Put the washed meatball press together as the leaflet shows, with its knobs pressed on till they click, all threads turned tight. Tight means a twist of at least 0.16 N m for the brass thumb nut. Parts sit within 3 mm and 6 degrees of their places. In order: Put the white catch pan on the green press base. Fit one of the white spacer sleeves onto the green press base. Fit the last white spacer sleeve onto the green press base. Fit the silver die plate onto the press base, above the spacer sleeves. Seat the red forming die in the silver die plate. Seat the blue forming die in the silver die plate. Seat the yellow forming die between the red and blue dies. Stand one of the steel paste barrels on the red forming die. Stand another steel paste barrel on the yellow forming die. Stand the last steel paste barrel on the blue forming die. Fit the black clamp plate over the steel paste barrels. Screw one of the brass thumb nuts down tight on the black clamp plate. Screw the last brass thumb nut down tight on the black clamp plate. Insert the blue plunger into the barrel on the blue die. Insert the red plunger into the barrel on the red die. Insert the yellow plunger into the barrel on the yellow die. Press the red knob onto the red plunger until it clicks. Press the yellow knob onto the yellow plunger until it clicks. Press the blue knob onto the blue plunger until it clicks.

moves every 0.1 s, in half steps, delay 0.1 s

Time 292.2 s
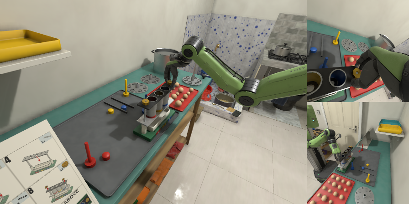C533 R529587432500600500465500594036t515521624i523572625m506572625r490541566e601572387

R494500521500502500500
R471500506500488500500t499503500
R452500497500480500500t500506500
R452500491500480500500t503509499
R478500469502486501500t504513499
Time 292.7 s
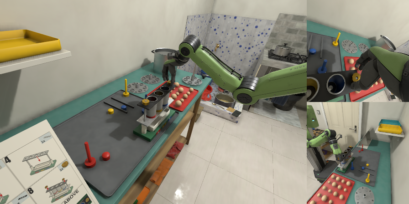C533 R526587435500600500462500592045t512513625i523572625m506572625r490541566e597570387

R517498448
R546500462500508500500t500501500
R555500494500520500500t499497500
R556504515498526499500
R553506520498526499500m499492498
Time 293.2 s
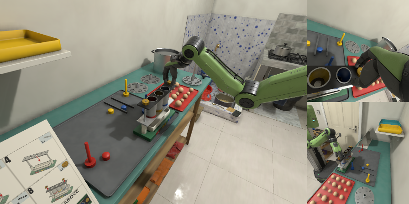C533 R529587428499600501461499592038t515523624i523573626m508580627r490541566e601574386

R520502530i499494499m499493498
R480498540498500499500i499492499m500499500
R451498528500488500500i500498499
R447502508500482500500i501500500
R449500494500480500500i500501500
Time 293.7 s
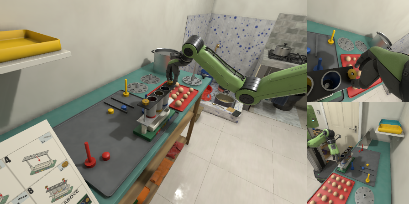C533 R530587436500600500468500595038t512519624i523571625m506572625r490541566e600571388

R454500491502480501500t508508500
R483500470502486501500t507512500
R518498449
R545498464500508500500t500501500
R554500495500520500500t498498500
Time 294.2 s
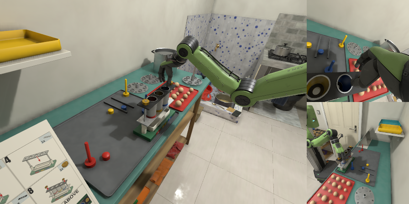C533 R524587429500600500456500590034t517523624i523572625m507572625r490541566e597572385

R556504515498526499500
R553506520498526499500m498492498
R520502530i499494500m499493498
R480498540500500500500i499493500m500498500
R454498528500488500500i500498500m500501500
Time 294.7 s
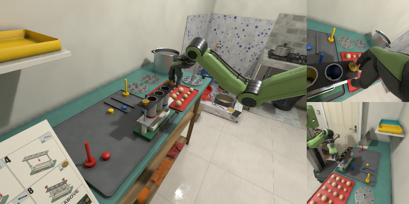C533 R534588432500600500472500596036t515521624i524573625m506572625r490541566e605573388

R448502506500482500500
R449500494500480500500i500501500m500501500
R454500491502480501500t507508500
R482498471502488501500t506511499
R517498450
